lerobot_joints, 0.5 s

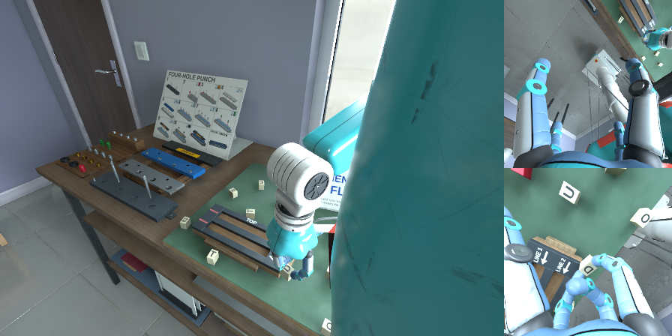R joints 4 66 -57 124 36 -69 -13, 197 -345 77, 0 -2 -100, 29 96 -2, 73, tips 0 -104 100, 16 0 125, 0 -17 79, -16 0 125. L joints 103 16 -68 89 -78 95 4, 348 -67 477, 0 0 -100, 0 -100 0, 126, tips 0 73 123, 73 0 123, 0 -73 123, -73 0 123. Torso joints 650. Base. Head -60 32. Camera 121 -78 466, 42 -73 -53, -87 -50 0
{"right_j1.pos": 3.8, "right_j2.pos": 65.7, "right_j3.pos": -56.6, "right_j4.pos": 124.1, "right_j5.pos": 36.0, "right_j6.pos": -69.1, "right_j7.pos": -12.8, "right_grip.pos": 58, "right_thumb_x.pos": 0.0, "right_thumb_y.pos": -103.7, "right_thumb_z.pos": 100.4, "right_index_x.pos": 16.3, "right_index_y.pos": 0.0, "right_index_z.pos": 124.5, "right_middle_x.pos": 0.0, "right_middle_y.pos": -17.4, "right_middle_z.pos": 79.3, "right_ring_x.pos": -16.2, "right_ring_y.pos": 0.0, "right_ring_z.pos": 124.5, "left_j1.pos": 103.3, "left_j2.pos": 16.4, "left_j3.pos": -67.7, "left_j4.pos": 88.6, "left_j5.pos": -77.6, "left_j6.pos": 94.7, "left_j7.pos": 4.3, "left_grip.pos": 100, "left_thumb_x.pos": 0.0, "left_thumb_y.pos": 72.7, "left_thumb_z.pos": 123.1, "left_index_x.pos": 72.8, "left_index_y.pos": 0.0, "left_index_z.pos": 123.1, "left_middle_x.pos": 0.0, "left_middle_y.pos": -72.8, "left_middle_z.pos": 123.1, "left_ring_x.pos": -72.8, "left_ring_y.pos": 0.0, "left_ring_z.pos": 123.1, "t1.pos": 650.4, "forward.pos": 0.0, "left.pos": 0.0, "turn_left.pos": 0.0, "pan.pos": -60.0, "tilt.pos": 32.1}

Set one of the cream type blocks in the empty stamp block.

{"right_j1.pos": 19.3, "right_j2.pos": 75.2, "right_j3.pos": -69.6, "right_j4.pos": 119.2, "right_j5.pos": 47.1, "right_j6.pos": -57.6, "right_j7.pos": -73.7, "right_grip.pos": 58, "right_thumb_x.pos": 0.0, "right_thumb_y.pos": -104.7, "right_thumb_z.pos": 98.8, "right_index_x.pos": 8.8, "right_index_y.pos": 0.0, "right_index_z.pos": 121.4, "right_middle_x.pos": 0.0, "right_middle_y.pos": -17.2, "right_middle_z.pos": 79.7, "right_ring_x.pos": -8.8, "right_ring_y.pos": 0.0, "right_ring_z.pos": 121.4, "left_j1.pos": 103.3, "left_j2.pos": 16.4, "left_j3.pos": -67.7, "left_j4.pos": 88.6, "left_j5.pos": -77.6, "left_j6.pos": 94.7, "left_j7.pos": 4.3, "left_grip.pos": 100, "left_thumb_x.pos": 0.0, "left_thumb_y.pos": 72.7, "left_thumb_z.pos": 123.1, "left_index_x.pos": 72.8, "left_index_y.pos": 0.0, "left_index_z.pos": 123.1, "left_middle_x.pos": 0.0, "left_middle_y.pos": -72.8, "left_middle_z.pos": 123.1, "left_ring_x.pos": -72.8, "left_ring_y.pos": 0.0, "left_ring_z.pos": 123.1, "t1.pos": 650.4, "forward.pos": -0.1, "left.pos": 0.0, "turn_left.pos": 0.0, "pan.pos": -60.0, "tilt.pos": 32.1}
